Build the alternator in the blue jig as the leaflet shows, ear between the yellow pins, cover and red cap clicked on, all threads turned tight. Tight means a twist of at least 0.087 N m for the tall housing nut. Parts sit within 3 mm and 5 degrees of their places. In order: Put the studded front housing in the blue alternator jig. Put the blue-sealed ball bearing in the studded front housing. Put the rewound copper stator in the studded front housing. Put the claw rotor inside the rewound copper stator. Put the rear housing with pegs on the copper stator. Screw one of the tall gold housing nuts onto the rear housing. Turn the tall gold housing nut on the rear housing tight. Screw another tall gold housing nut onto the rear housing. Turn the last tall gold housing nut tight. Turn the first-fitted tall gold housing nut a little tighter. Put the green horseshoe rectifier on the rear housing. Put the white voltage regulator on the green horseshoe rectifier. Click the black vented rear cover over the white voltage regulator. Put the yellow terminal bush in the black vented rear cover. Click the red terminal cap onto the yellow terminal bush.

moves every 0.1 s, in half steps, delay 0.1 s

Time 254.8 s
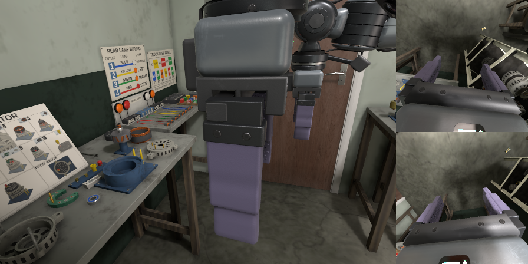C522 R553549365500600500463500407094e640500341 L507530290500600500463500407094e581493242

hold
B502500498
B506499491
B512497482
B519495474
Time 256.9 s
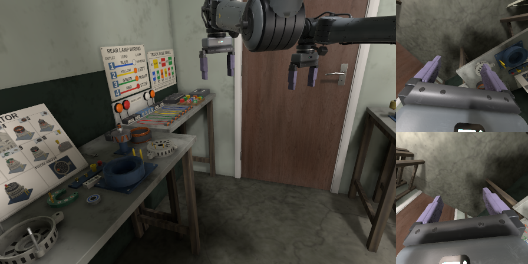C522 R604549474500600500407500463094e645500392 L517530456500600500407500463094e533493364

B545487435
B542489441
B537490447
B532491454
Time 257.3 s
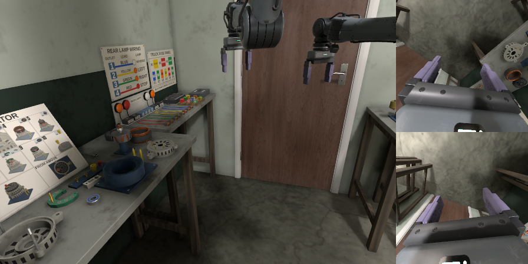C522 R628549492500600500402500482094e652500403 L540530491500600500402500482094e537493399

B527493462
B522495469
B516497477
B510498486
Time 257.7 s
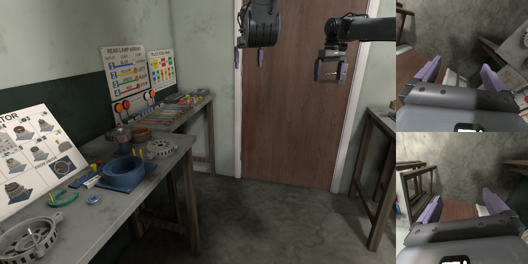C522 R643549499500600500400500493094e658500409 L555530509500600500400500493094e543493419

hold
hold
hold
hold
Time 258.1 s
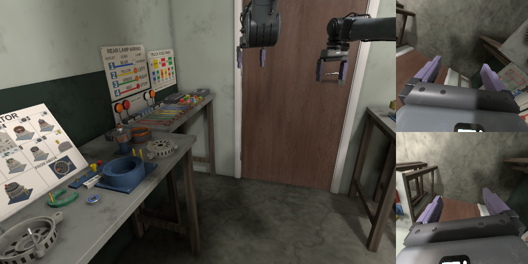C522 R645549500500600500400500495094e659500411 L557530510500600500400500495094e545493423

L497498505502500501500
L489498510505502503500
L481498516507504507500
L473496521511506509500
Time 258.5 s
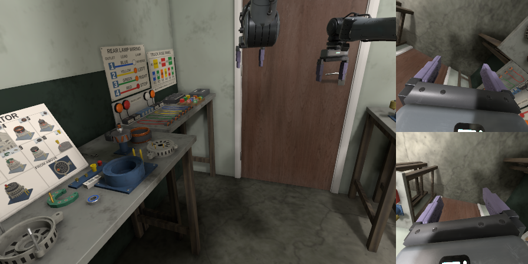C522 R645549500500600500400500495094e659500411 L556530512498600503400498496094e544493423

L467494527514508511500
L460492532516510512500
L455488536519512514500
L452484541523514516500
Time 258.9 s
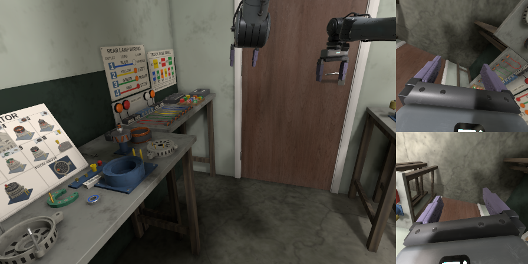C522 R645549500500600500400500495094e659500411 L548528518490599514401490502094e538493424

L447480545525518517500
L445476548524520519500
L443474547524522522500
L444472546526526523500
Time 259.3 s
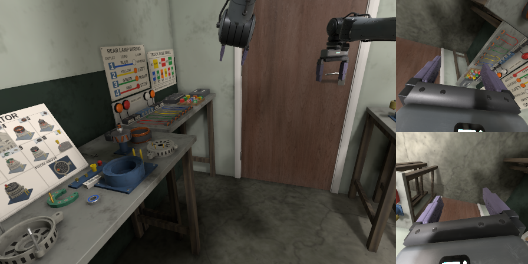C522 R645549500500600500400500495094e659500411 L536523529479592533404474512094e527492424

L445468544526530523500e429482497
L449466541524534522500e425476496
L451466538523536524500
L456470529520538524500e422468490
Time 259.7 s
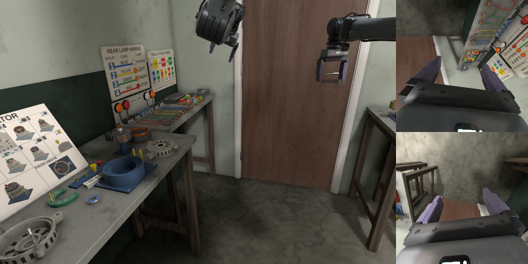C522 R645549500500600500400500495094e659500411 L524516538475579555415454527094e511487424

L459474522516540524500e421464487
L460478511511544523500e421456484
L462486500508546521500e419450479
L462494486504544521500e420446477
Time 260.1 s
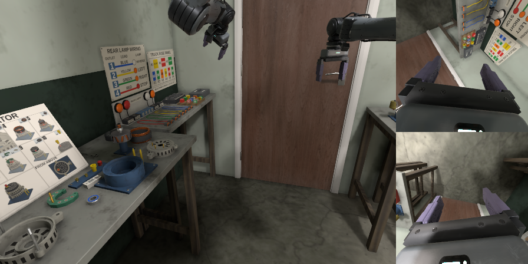C522 R645549500500600500400500495094e659500411 L515511542481568571438436545094e494479421

L458502472497544520500e422440474
L451506461493544519500e425434469
L440508449487540520500e430428464
L427504439483536520500e434422462
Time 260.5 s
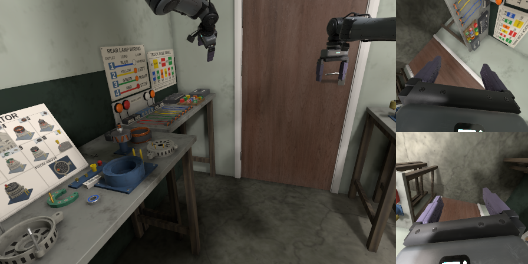C522 R645549500500600500400500495094e659500411 L505512535495568573467430563094e476466415

L412494432483532520500e437416457
L399484427484528523500e443414451
L390474426483524525500e453414450
L384462425483520525500e461412448
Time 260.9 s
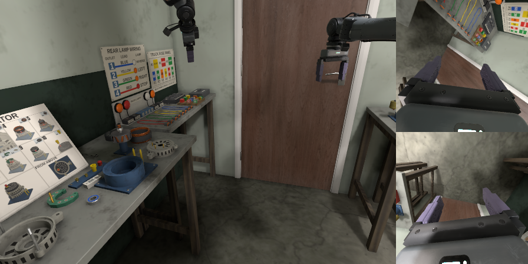C522 R645549500500600500400500495094e659500411 L485510520498576565495435576094e462448406

L381452423484516526500e467408442
L384444417484514526500
L391438414483512525500
L396438409483510525500
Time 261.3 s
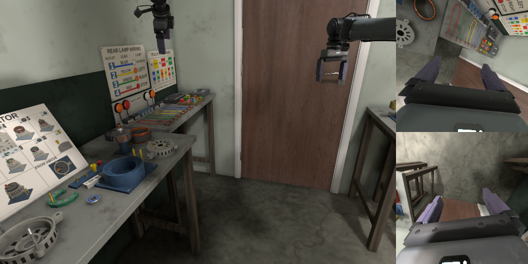C522 R645549500500600500400500495094e659500411 L459498502490583556516446583094e455427393

L403436406482508522500
L411436401481506519500e506424440
L421434400482506517500e513428437
L429434398482504515500
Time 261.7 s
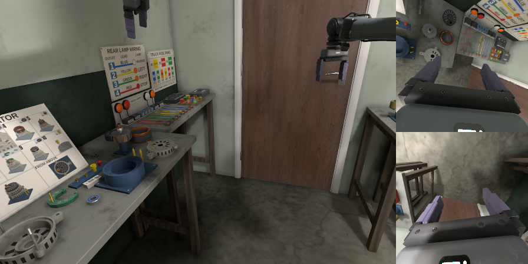C522 R645549500500600500400500495094e659500411 L438484480479587545529462588094e455408379

L437436396482502515500
L446438397483500513500
L454440399483500508500
L463442403484498507500
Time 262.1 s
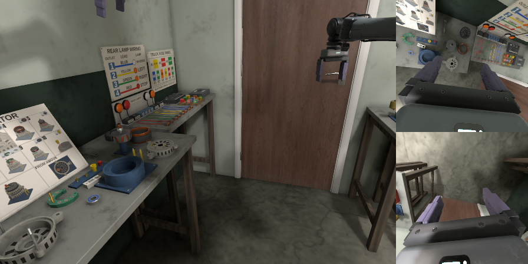C522 R645549500500600500400500495094e659500411 L425470457471590533534477591094e460392365

L470444407484498507500
L477448411487498506500
L481452416488496504500
L487458422488496504500
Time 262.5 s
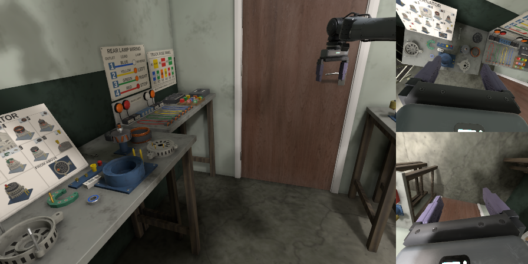C522 R645549500500600500400500495094e659500411 L419457437466591524533488594094e468381354

L492462429489496503500
L495466436492496502500
L498470442493496500500
L501474449493496500500
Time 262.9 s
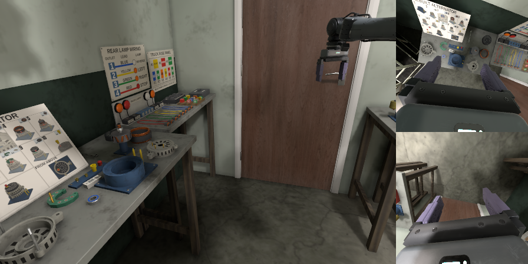C522 R645549500500600500400500495094e659500411 L417449421463592516531496595094e476375347

L500478458
L500482465497498501500
L501486475497498501500
L500492484497498501500
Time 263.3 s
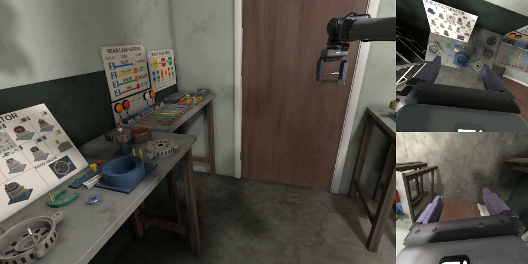C522 R645549500500600500400500495094e659500411 L417445412462592512529499596094e481371342

L501496491
hold
hold
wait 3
L501500503
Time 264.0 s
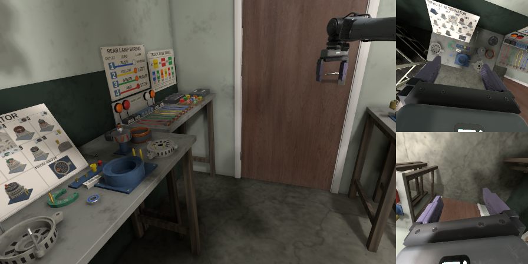C522 R645549500500600500400500495094e659500411 L417444411462592511528500596094e483371341

hold
hold
hold
R500502500 L500502500
R500506500e500508500 L500506500e499508502
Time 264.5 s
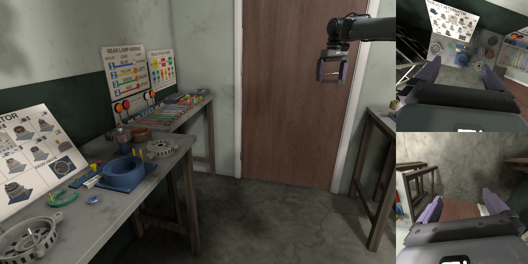C522 R645549500500600500400500495094e659500411 L417444411462592511528500596094e482371341

R500514500e500516500 L500512500e499516502
R500520500e500522500 L500518500e499522502
R500524500e500526500 L500526500e499526502
R500530500e500532500 L500532500e499532502
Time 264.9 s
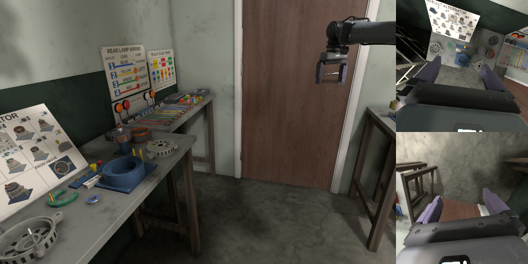C522 R645552500500600500400500495094e659503411 L417447411462592511528500596094e482374341

R500538500e500538500 L500538500e499538502
R500544500e500540500 L500542500e499542502
R500548500e498540499 L500548500e497542501
R500548500e498540499 L500548500e497542501
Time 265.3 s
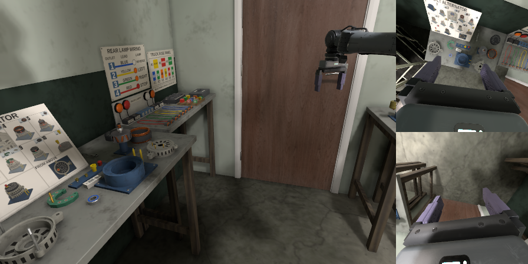C522 R645561500500600500400500495094e659511411 L417456411462592511528500596094e482382341

R500544500e500540500 L500544500e499542502
R500542500e500540500 L500542500e500542500
R500540500e500540500 L500540500e500540500
R500540500e500540500 L500540500e499540502
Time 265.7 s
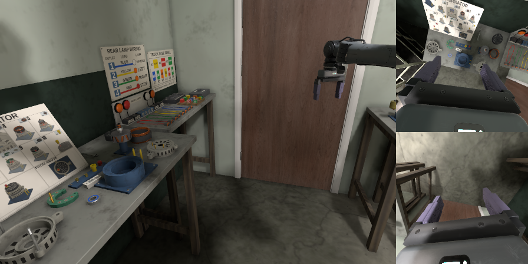C522 R645571500500600500400500495094e659520411 L417466411462592511528500596094e482391341

R500538500e500540500 L500536500e499538502
R500538500e500540500 L500538500e499540502
R500538500e500540500 L500538500e500538500
R500540500e500540500 L500540500e500540500
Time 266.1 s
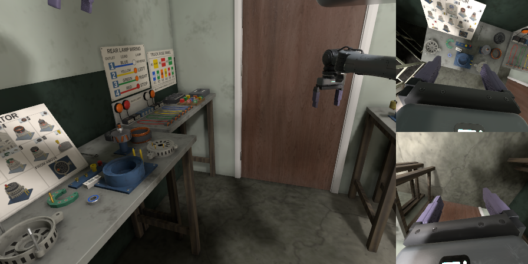C522 R645580500500600500400500495094e659529411 L417475411462592511528500596094e482400341

R500540500e500540500 L500540500e500540500
R500538500e500540500 L500540500e500540500
R500540500e500540500 L500540500e499540502
R500540500e500540500 L500540500e499540502
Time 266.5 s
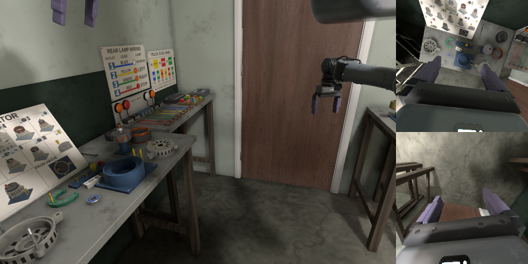C522 R645589500500600500400500495094e659538411 L417484411462592511528500596094e482409341

R500540500e500540500 L500540500e500540500
R500538500e500540500 L500538500e500538500
R500538500e500540500 L500538500e500538500
R500538500e500540500 L500538500e500538500
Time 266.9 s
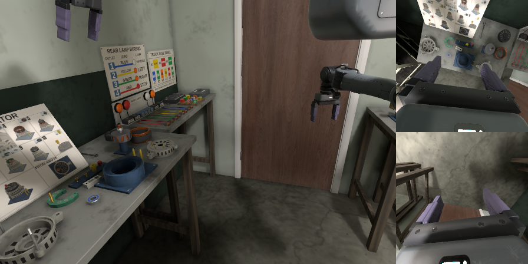C522 R645598500500600500400500495094e659547411 L417493411462592511528500596094e482418341

R500542500e500540500 L500542500e500540500
R500542500e500540500 L500542500e500540500
R500540500e500540500 L500540500e500540500
R500538500e500540500 L500536500e500540500
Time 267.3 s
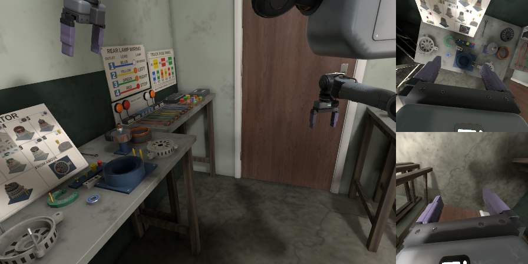C522 R645607500500600500400500495094e659556411 L417502411462592511528500596094e482427341

R500540500e500540500 L500540500e500540500
R500540500e500540500 L500540500e499540502
R500538500e500540500 L500538500e500540500
R500538500e500540500 L500538500e500540500
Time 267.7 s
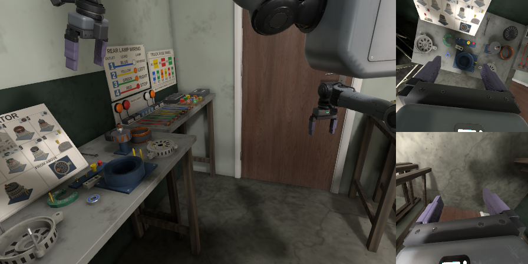C522 R645616500500600500400500495094e659564411 L417511411462592511528500596094e482435341

R500540500e500540500 L500542500e500540500
R500542500e500540500 L500542500e499540502
R500542500e500540500 L500540500e499540502
R500538500e500540500 L500538500e500540500
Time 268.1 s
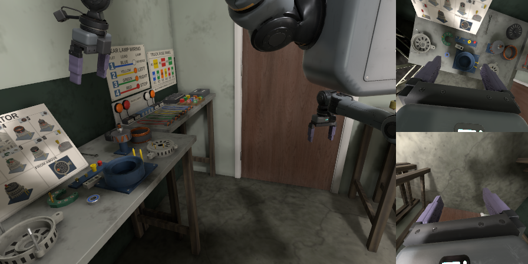C522 R645625500500600500400500495094e659573411 L417520411462592511528500596094e482444341

R500536500e500540500 L500538500e500540500
R500538500e500540500 L500538500e500540500
R500540500e500540500 L500538500e500540500
R500540500e500540500 L500540500e500540500
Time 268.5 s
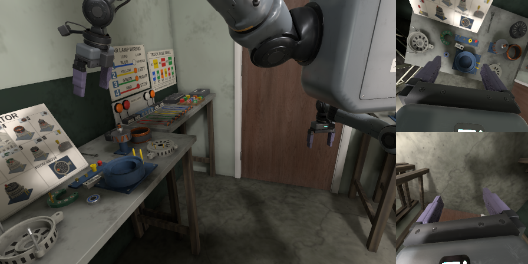C522 R645633500500600500400500495094e659582411 L417528411462592511528500596094e482453341

R500542500e500540500 L500542500e500540500
R500540500e500540500 L501540498e500540500
R500538500e500540500 L500538500e500538500
R500534500e502540501 L500534500e502538501
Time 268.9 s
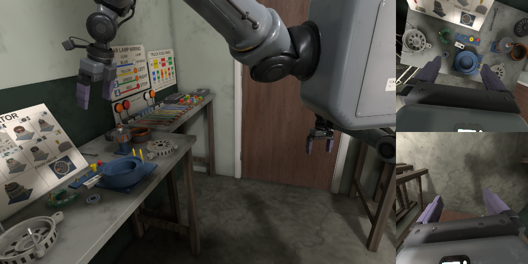C522 R645642500500600500400500495094e659591411 L417537411462592511528500596094e482462341

R500528500e502540501 L500528500e503536502
R500522500e500530500 L500522500e502528501
R500514500e500518500 L500516500e499516502
R500508500e500508500 L500510500e499508502
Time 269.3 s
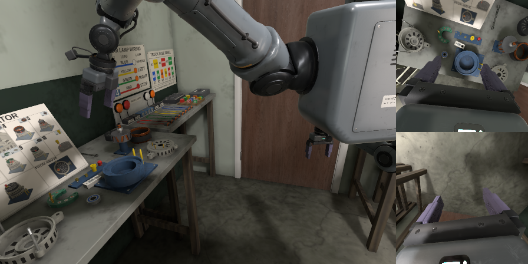C522 R645648500500600500400500495094e659599411 L417543411462592511528500596094e482470341

hold
hold
R500502500 L492502486499502497497
L484502469497506493490
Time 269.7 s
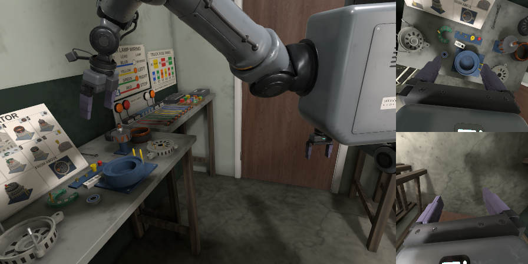C522 R645648500500600500400500495094e659600411 L417544411463592511528500596094e482471341

L470500446496510491500
L459502426497514486482
L453504415495516485500
L453506412493516484486
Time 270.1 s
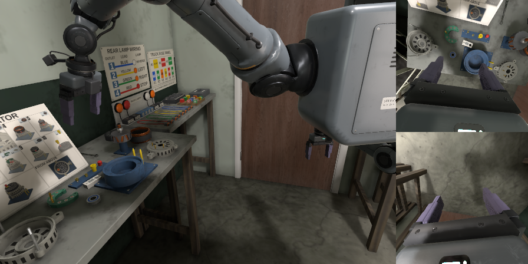C522 R645649500500600500400500495094e659600411 L410544398472595511536500593077e484471339

L453520415493516484500
L454538418492516486500
L458554423493514489500
L463566430493512489500
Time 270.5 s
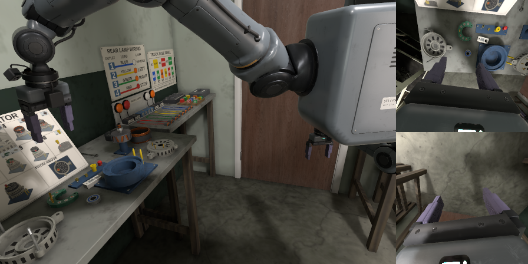C522 R645649500500600500400500495094e659600411 L399550379484598509548500588070e481471343

L465572434492512490500
L464574436494512491500
L464574436494512491500
L466574437492512490500
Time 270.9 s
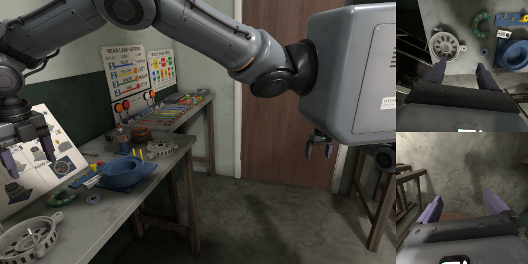C522 R645649500500600500400500495094e659600411 L391566364493600506556499583070e472478350

L468574441491510492500
L471572447493510493500
L481556465
L491536485498502499500
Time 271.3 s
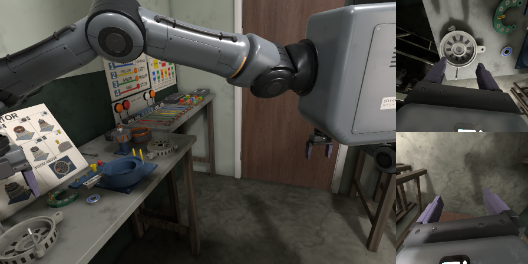C522 R645649500500600500400500495094e659600411 L385581352500600500562500578070e462491359

L496516495
L498506499
hold
hold
hold
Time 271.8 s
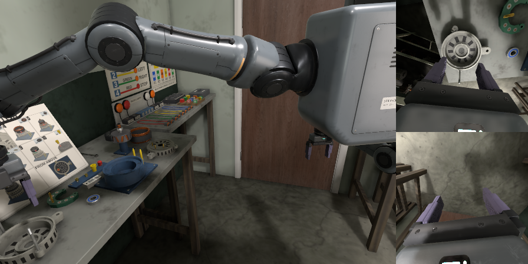C522 R645649500500600500400500495094e659600411 L384585351500600500563500578070e461495360

L497508501
L496518500
L497534498
L498548499
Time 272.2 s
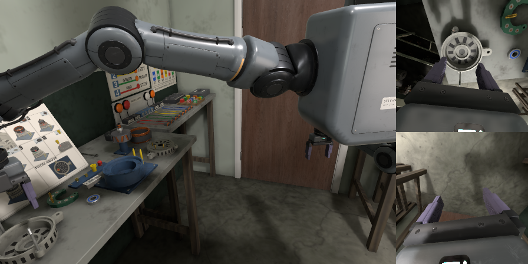C522 R645649500500600500400500495094e659600411 L383588351500600500563500578070e460496360

L500564500
L502574501
L500568500499500502500
L500554500
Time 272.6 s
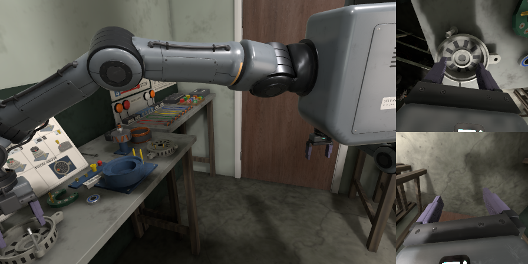C522 R645649500500600500400500495094e659600411 L384602351500600500563500578070e458504360

L500536500
L498522499
L498510499
hold
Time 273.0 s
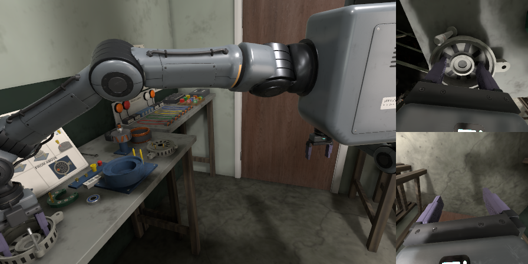C522 R645649500500600500400500495094e659600411 L383609350500600500563500578070e458509361

hold
L500500500500500500460
L500500500500500500460
L500500500500500500460
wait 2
L500500500500500500460
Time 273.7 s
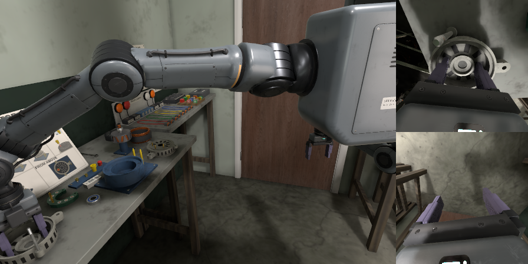C522 R645649500500600500400500495094e659600411 L383609350500600500563500578055e458510361

L500500500500500500490
L500500500500500500490
L500500500500500500490
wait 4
L504486505
L508468514
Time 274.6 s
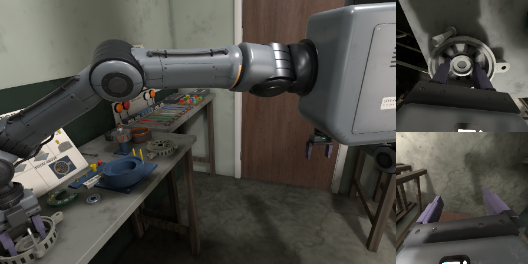C522 R645649500500600500400500495094e659600411 L384609351500600500563500578052e458510361

L515444530e511456486
L523424547e517442480
L531420561500498500500
L537430570
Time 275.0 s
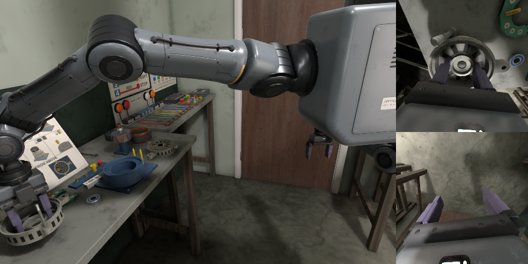C522 R645649500500600500400500495094e659600411 L388596359499600499562501578052e460500357

L544452578
L546470582501498498500
L547484588
L549492589
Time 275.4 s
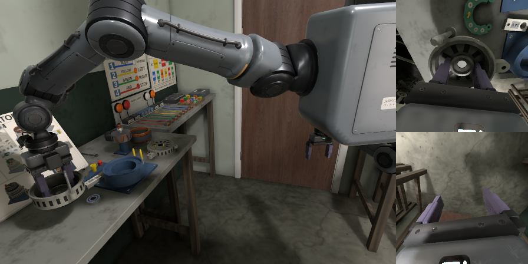C522 R645649500500600500400500495094e659600411 L398588376499600499561501579052e465490354

L549496589
L548498590501498498500e495508504
L548498590
L548498590
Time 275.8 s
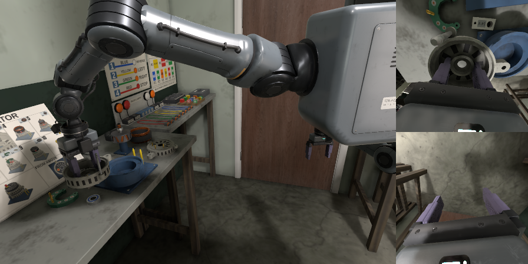C522 R645649500500600500400500495094e659600411 L409587396500600499560501580052e465489354

L547498588500498500500
L547496588
L542496577
L533498560e491504527
